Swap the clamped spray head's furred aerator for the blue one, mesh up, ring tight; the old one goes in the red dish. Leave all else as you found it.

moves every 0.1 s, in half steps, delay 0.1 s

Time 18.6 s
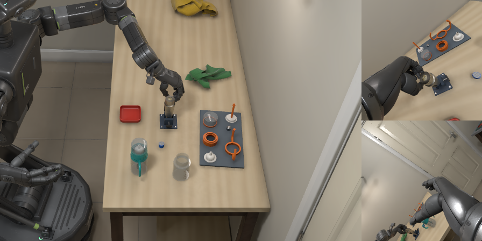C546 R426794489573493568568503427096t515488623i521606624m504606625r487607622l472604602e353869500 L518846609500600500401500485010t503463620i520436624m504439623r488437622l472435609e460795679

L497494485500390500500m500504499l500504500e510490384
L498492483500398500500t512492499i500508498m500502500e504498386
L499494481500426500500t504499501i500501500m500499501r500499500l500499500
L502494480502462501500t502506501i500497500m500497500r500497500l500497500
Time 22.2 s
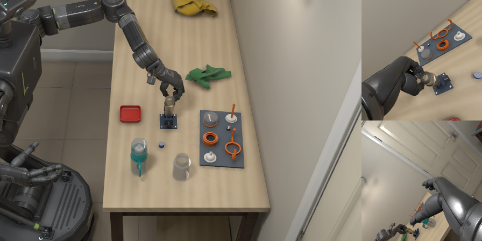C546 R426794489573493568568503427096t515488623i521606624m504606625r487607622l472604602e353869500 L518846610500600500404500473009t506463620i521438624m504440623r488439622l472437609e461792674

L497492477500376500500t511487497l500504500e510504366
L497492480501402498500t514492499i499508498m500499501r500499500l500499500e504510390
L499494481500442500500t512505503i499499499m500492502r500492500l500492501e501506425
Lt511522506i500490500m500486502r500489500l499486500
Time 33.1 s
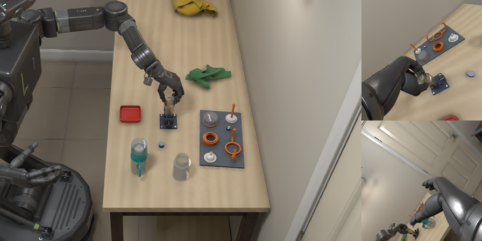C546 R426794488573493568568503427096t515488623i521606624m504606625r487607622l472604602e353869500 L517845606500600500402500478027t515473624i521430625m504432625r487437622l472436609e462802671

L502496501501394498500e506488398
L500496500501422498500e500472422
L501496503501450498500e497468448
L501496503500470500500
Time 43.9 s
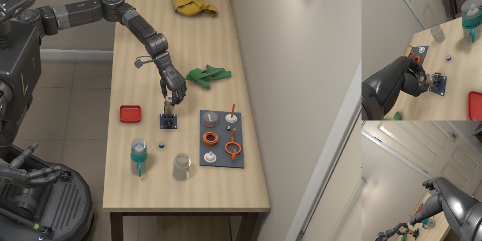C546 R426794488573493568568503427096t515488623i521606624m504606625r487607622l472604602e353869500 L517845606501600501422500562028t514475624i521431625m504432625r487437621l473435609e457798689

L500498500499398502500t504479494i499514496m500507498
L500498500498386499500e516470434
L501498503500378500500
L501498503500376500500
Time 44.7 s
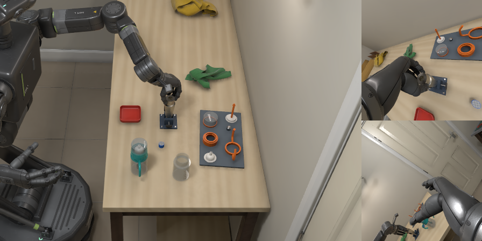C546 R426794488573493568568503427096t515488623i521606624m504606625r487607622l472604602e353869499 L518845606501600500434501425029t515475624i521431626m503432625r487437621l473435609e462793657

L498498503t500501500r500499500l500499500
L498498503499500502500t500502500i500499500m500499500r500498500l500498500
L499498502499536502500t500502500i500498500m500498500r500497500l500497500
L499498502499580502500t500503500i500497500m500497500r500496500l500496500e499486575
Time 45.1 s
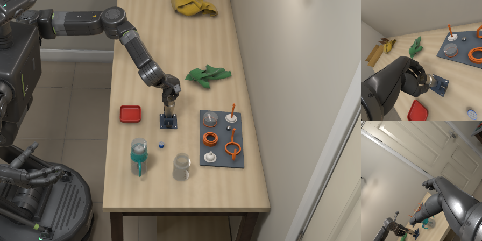C546 R426794488573493568568503427096t515488623i521606624m504606625r487607622l472604602e353869499 L518845606500600500435500424033t515478624i521429626m503430625r487435621l473433609e462793656

L499498502500612500500t500503500i500496500m500496500r500491500l500491500
L498498503500622500500i500498500r500492500l500491500
L496500503500622500500l500494500e483508609
L497500501499622502500
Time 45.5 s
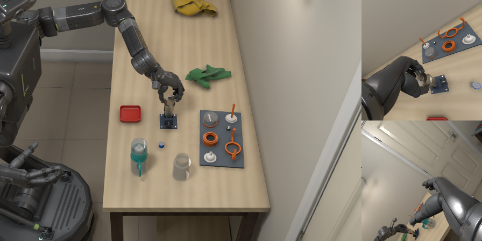C546 R426794488573493568568503427096t515488623i521606624m504606625r487607622l472604602e353869499 L517845606500600501400500491040t515480624i521426626m503426625r487426621l472424609e460792677

L497498501497618501500e481512576
L501498503498606499500
L501496503498598499500
L501500503497594501500
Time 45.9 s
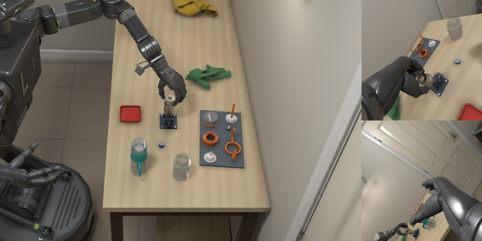C546 R426794488573493568568503427096t515488623i521606624m504606625r487607622l472604602e353869500 L517845606500600501421499561040t515481624i521426626m503426625r487426621l472423609e457796688

L502498501497592501500
L503498502498594499500t500494500i500506500m501505500r500504500l500504500
L502498501500598500500
L499500502500598500500t500494500i500506500m500505500r500504500l500504500
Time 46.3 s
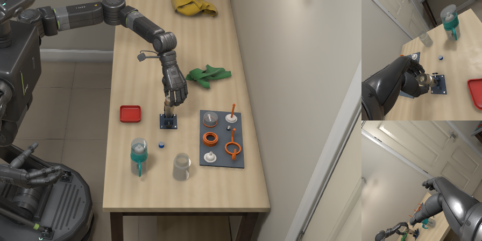C546 R426794488573493568568503427096t515488623i521606624m504606625r487607622l472604602e353869500 L518844606500600501472499596032t515477625i522430626m504430625r487429621l472426609e459804684

L497500501498574499500t500501500i499502500m500505500r500504500l500505500
L497498501498542499500m500505500r500504500
L499498502501510498500t500491498i500505498m500501499r500507500l500507500
L500498504501490498500t501480495i500510497m500501498
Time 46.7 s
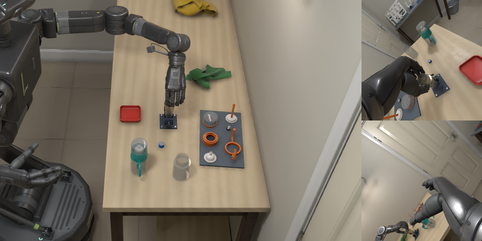C546 R426794488573493568568503427096t515488623i521606624m504606625r487607622l472604602e353869500 L517845606500600500506500600031t516479625i521432626m504433626r487434621l472432609e461806676

L500498504501458498500t501480495
L499498502500424500500m500503499e485484565
L499498502500406500500t501483496i499510498m500504499
L499498502498404499500t502483496i499511498
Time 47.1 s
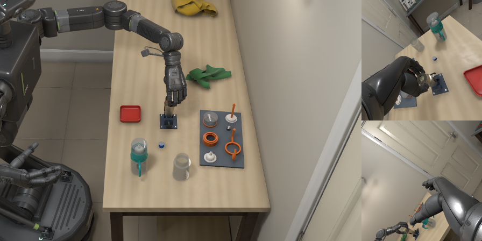C546 R426795488573493568568503427096t515488623i521606624m504606625r487607622l472604602e353870499 L517845606500600501464499593029t514475624i522432625m504432625r487438621l472436609e459803686

L500496500498406499500t503480495i499513497m500505499
L500498500498408499500t504478494i499514496m501506498
L499498502499406502500t504477493i499514496e501454482
L499498502499400502500
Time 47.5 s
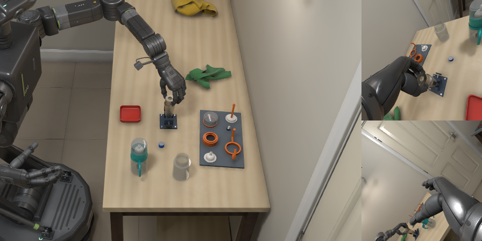C546 R426794488573493568568503427096t515488623i521606624m504606625r487607622l472604602e353869499 L517845606500600500416500555028t514475624i522432626m504432625r487438621l472436609e458796688

L499498502500392500500
L499498502500382500500
L501498503500376500500e520480399
L501498503500376500500
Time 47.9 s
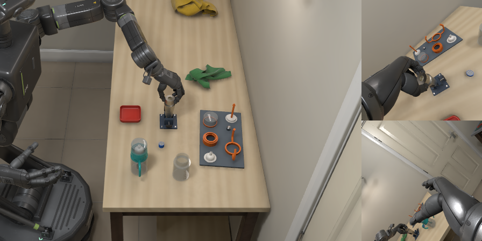C546 R426794488573493568568503427096t515488623i521606624m504606625r487607622l472604602e353869500 L517845606500600500402500481028t514474624i522431626m504431625r487438621l472436609e461791674

L501498503500376500500
L499498502500386500500t505478494i499515496m500507498
L498498503502426501500e500508422
L498498503501462503500
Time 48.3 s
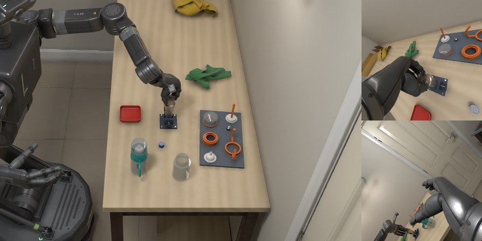C546 R426794488573493568568503427096t515488623i521606624m504606625r487607622l472604602e353869499 L518845606501600500438501421028t515474624i522431626m504432625r487438621l472436609e462792655

hold
hold
hold
hold
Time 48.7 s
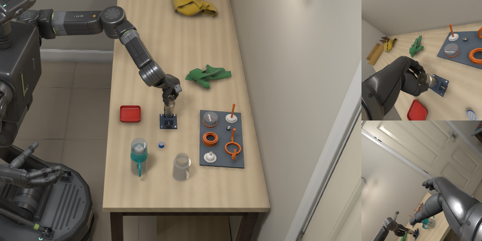C546 R426794488573493568568503427096t515488623i521606624m504606625r487607622l472604602e353869499 L517845606500600500442500418028t516475624i522431626m504432625r487438621l472436609e462792653

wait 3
L498500503
hold
hold
L498498503500504500500t502485496i499510497m500504499
L498498503500516500500t500497500i500502500m500501500
L500498504500554500500t500501500i500499500m500499500r500499500l500499500
L501500503500594500500t499501500i500499500m500498500r500498500l500498500e497488592
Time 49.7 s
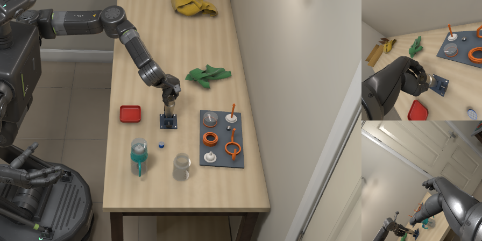C546 R426794488573493568568503427096t515488623i521606624m504606625r487607622l472604602e353869499 L517844606500600501436501423030t517476625i522430626m504432625r487438621l472436609e462791658

L501500503499618502500t499501500i500498500m500498500r500497500l500497500
L498500503499624502500t499502500i500497500m500497500r500497500l500497500e484496615
L499496502498622499500t499505500i500496500m500495500r500492500l500492500
L497496501498620499500t499503500i499497500m500497500r500491500l500490500
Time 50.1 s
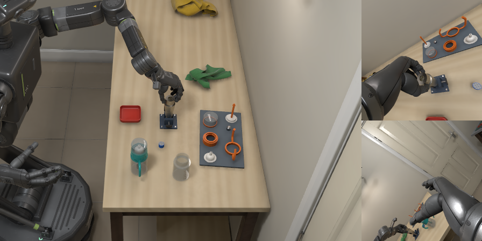C546 R426794488573493568568503427096t515488623i521606624m504606625r487607622l472604602e353869499 L517845607500600501401500489035t516479625i522428626m504429625r487434621l472432610e460791679

L499498502498612499500m500498500r500493500l500493500e482516570
L501498503498602499500
L502496501498594499500
L502498501499592502500
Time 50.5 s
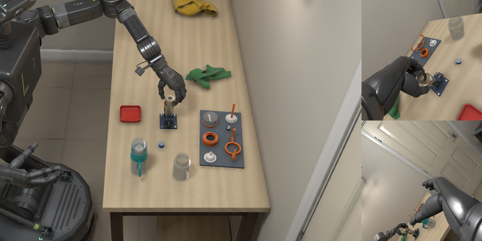C546 R426794488573493568568503427096t515488623i521606624m504606625r487607622l472604602e353869499 L517844606500600501419500559041t515481625i521425626m504426625r487426621l472424610e457795689

L502500501500590500500t500497500i500502500m500501500l500499500
L502500501500594500500t500493500i500507500m500505500r500505500l500504500e513554468
L499500502498598499500t500493500
L499500502497594501500t499494500i500507500m500505500r500505500
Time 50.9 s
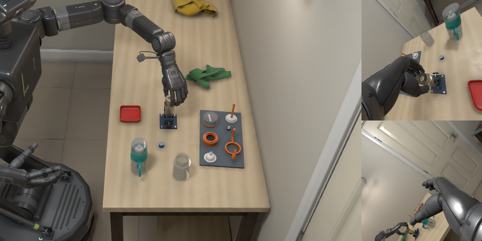C546 R426794488573493568568503427096t515488623i521606624m504606625r487607622l472604602e353869499 L518844606500600501469499595033t516477625i521429626m504429625r487429621l472425610e460805684

L499498502498564499500t499500499i500502499m500505500r500505500l500505500
L499498502501532498500t499496499i500505499m500501500r500506500l500506500
L498498503501504498500t500486497i500508498m500501499r500506500l500507500
L500498504500482500500t501477494i499512497m500503498
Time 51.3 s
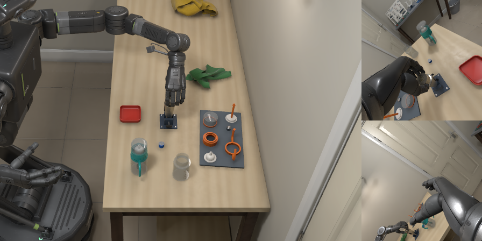C546 R426794488573493568568503427096t515488623i521606624m504606625r487607622l472604602e353869499 L517845606500600500506500600030t516477625i521431626m504432626r487435621l472432610e461806677

L500498504500446500500t502474492i499514496m501505498
L501496503500416500500i499515496e483478564
L501496503501404498500
L501494503498406499500m500506498
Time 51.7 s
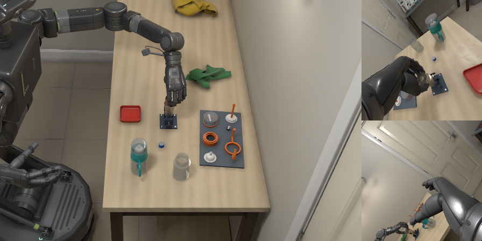C546 R426794488573493568568503427096t515488623i521606624m504606625r487607622l472604602e353869499 L517845606500600500467500594028t515474624i522431626m504431625r487438621l472435610e459803687

L502494501498408499500
L502494501498408499500
L501494503500406500500e504454477
L501494503500398500500
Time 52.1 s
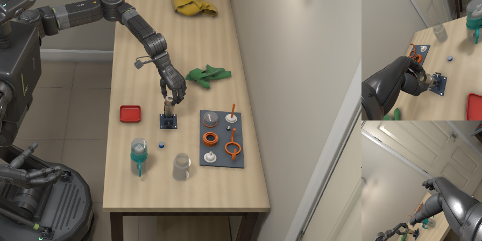C546 R426794488573493568568503427096t515488623i521606624m504606625r487607622l472604602e353869499 L517844606500600500418500557028t515474624i522431626m504431625r487438621l472435610e458796688

L501492503500388500500
L501492503498380499500
L503492504498376499500e519482396
L503492504500376500500e514486384
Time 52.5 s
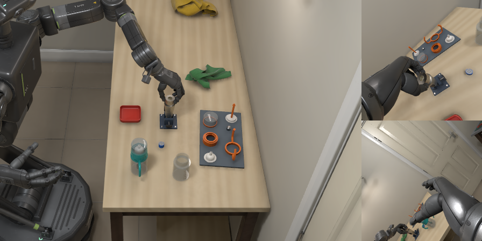C546 R426794488573493568568503427096t515488623i521606624m504606625r487607622l472604602e353869499 L517844606500600500401500486028t515474624i522431626m504431625r487438621l472435610e461791673

L502492505500374500500e509496377
L500492504500398500500
L500494504500438500500
L499494506500472500500
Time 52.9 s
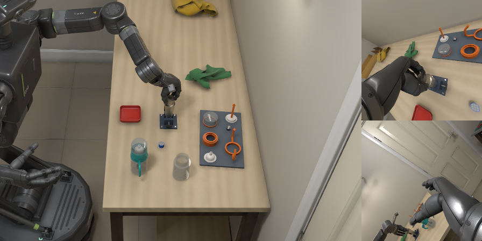C546 R426795488573493568568504427096t515488623i521606624m504606625r487607622l472604602e353869499 L518844606501600500437500422028t515474624i522431626m504432625r487438621l472435610e462792655

L497492505500492500500t504476493
hold
hold
L500496504499504502500t502482495i499512497m500504499
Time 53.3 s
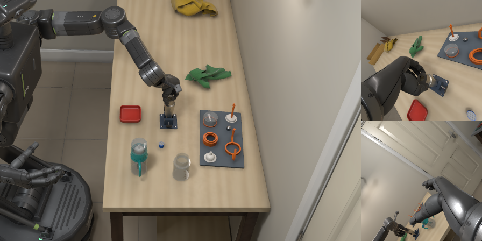C546 R426794488573493568568503427096t515488623i521606624m504606625r487607622l472604602e353869499 L518844606501600500443501418028t516474625i522431626m504432625r487438621l472435610e462792653

L500500504499506502500t501494498i499504499m500501499
L500500504500510500500t500501500i500499500m500499500r500499500l500499500
L498500503500518500500t500501500i500498500m500498500r500498500l500498500
L498500503499544502500t500501500i500498500m500497500r500497500l500497500
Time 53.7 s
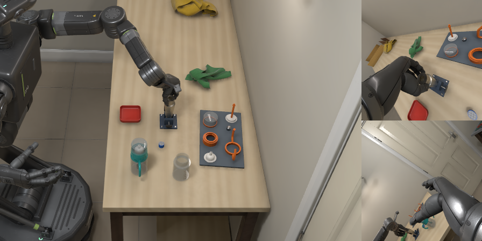C546 R426794488573493568568503427096t515488623i521606624m504606625r487607622l472604602e353869499 L518844606501600501439501421031t516477625i522430626m504432625r487438621l472435610e462792655

L498500503499570502500t499501500i500497500m500497500r500497500l500497500e498488570
L500500504499588502500t499505499i500495499m500494500r500493500l500493500
L498498503500592500500t498505499m500496500r500490500l500490500
L497500501500592500500t499502500i499498500m500499501l501493500
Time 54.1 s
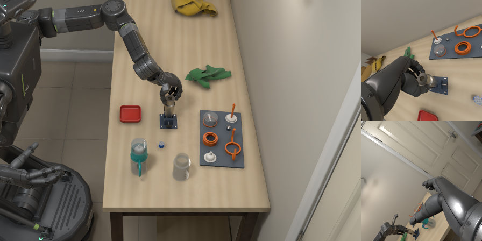C546 R426794488573493568568503427096t515488623i521606624m504606625r487607622l472604602e353869499 L518844607500600501410500457040t516481624i522426626m504426625r487432621l472429610e461791670

L498498499498586499500t499495500i499504500m500503500r500504500l501504499e488508576
L498500499497560501500t500494500m500505500r500505500l500503499
L499498502499532502500t500494500i500506500m500505500r500505500l500504500
L499498502500508500500t500496500i500505500m500505500r500505500l500505500
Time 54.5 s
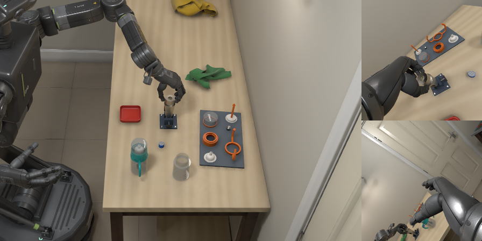C546 R426794488573493568568503427096t515488623i521606624m504606625r487607622l472604602e353870499 L517844606500600500400500506034t515477624i521428625m504429625r487431621l472428609e459792681

L499498502500496500500t500501500i500501500m500505500
L499500502498486499500m500505500r500505500l500505500
L499498502498480499500t500494499i500505499m500501500r500502500
L499498502500470500500t501485497i500509498m501503498
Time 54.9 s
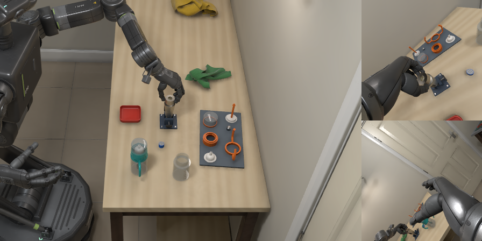C546 R426794488573493568568503427096t515488623i521606624m504606625r487607622l472604602e353870499 L518844606501600500400501502032t515478624i521429626m503433626r487437621l472434609e460792679

L499494502500460500500t502477494i500513497m501505497e505490466
L499494502500446500500t502484496i499510498
L501492503500438500500t503484496
L501492503500432500500t504482495i499512497e507492433
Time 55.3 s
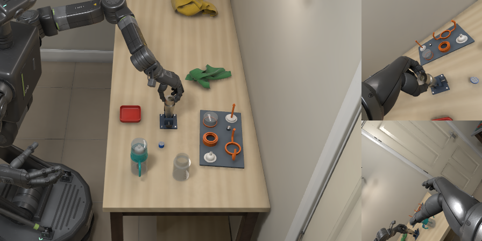C546 R426794488573493568568503427096t515488623i521606624m504606625r487607622l472604602e353869499 L517844606500600500404500473028t514475624i521431626m504433625r487437621l472435609e461791671

L501492503500430500500t504479494i499513496m500506498e505492429
L499492502500430500500t504478493
L499492502500434500500
L499494502500448500500
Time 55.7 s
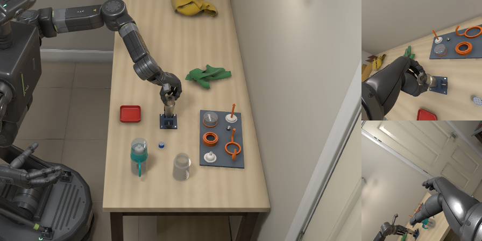C546 R426794488573493568568503427096t515488623i521606624m504606625r487607622l472604602e353869499 L517844606500600500427500432028t514475624i521431625m504433625r487437621l472435609e462791658

L501494503501466498500
L500492504500482500500
hold
hold
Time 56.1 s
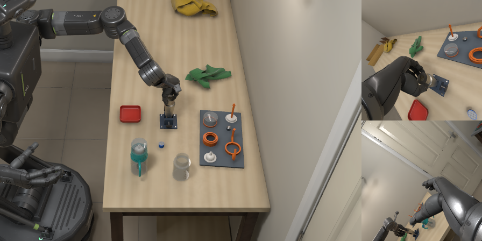C546 R426794488573493568568503427096t515488623i521606624m504606625r487607622l472604602e353869499 L517844606500600500442500418028t514474624i521431625m504433625r487437621l472435609e462792653

L501496503499504497500t503484496i499510498m500504499
L501500503499508497500t501494499i500504500m500501500
L500500504500510500500t500501500i500499500m500499500l500499500
L501500503500518500500t500501500i500499500m500499500r500498500l500498500
